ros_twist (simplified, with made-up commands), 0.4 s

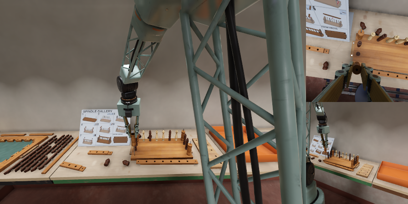R 636 99 1057, 11 -4 -99, -33 -94 0, 25. Base. Head -21 20. Camera 67 177 1482, 88 -34 -34, -36 -93 0

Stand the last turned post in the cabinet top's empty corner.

twist: {linear: {x: 0.000, y: 0.001, z: -0.125}, angular: {x: 0.00, y: 0.00, z: 0.00}}
gripper: {position: 0.001}
cmd_vel: {linear: {x: 0.000, y: 0.000}, angular: {z: 0.000}}
head: {pan: 0.00, tilt: 0.00}
